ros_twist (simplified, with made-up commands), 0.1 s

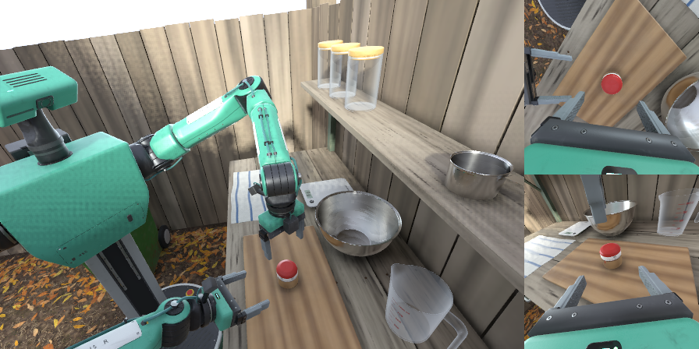R 571 164 90, 24 90 -37, 97 -26 0, 99. L 600 279 177, 0 0 -100, 27 96 0, 99. Camera 887 -74 688, -58 61 -53, 77 63 -11

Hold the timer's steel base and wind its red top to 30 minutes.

right_twist: {linear: {x: -0.003, y: -0.018, z: 0.015}, angular: {x: 0.00, y: 0.00, z: 0.00}}
right_gripper: {position: 0.099}
left_twist: {linear: {x: 0.000, y: 0.001, z: 0.020}, angular: {x: 0.00, y: 0.00, z: 0.00}}
left_gripper: {position: 0.099}
